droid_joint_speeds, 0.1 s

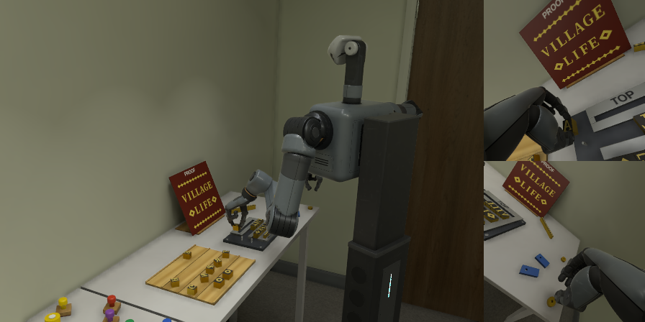R joints 16 91 -64 120 17 -18 60, 458 -313 926, 2 0 -100, 92 40 2, 16, tips 17 31 124, 25 63 125, 6 63 125, -13 41 67. L joints -9 24 -38 115 -21 -86 78, 424 194 884, -5 -2 -100, -79 -61 5, 10, tips 16 -28 123, 25 -64 125, 6 -45 64, -13 -42 57. Torso joints 789. Base. Camera -853 1256 1613, 73 -62 -27, -64 -77 2

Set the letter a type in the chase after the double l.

[-0.01, 0.00, 0.01, 0.00, -0.01, 0.00, 0.01, 0.84, 0.000, 0.000, 0.000, 0.000, 0.000, 0.000, 0.000, 0.000, 0.000, 0.000, 0.000, 0.000, 0.37, -0.48, -0.31, -0.46, -0.19, -0.26, 0.25, 1.00, 0.000, 0.000, 0.000, 0.000, 0.000, 0.000, 0.000, 0.000, 0.000, 0.000, 0.000, 0.000, 0.002, 0.000, 0.000, 0.00]
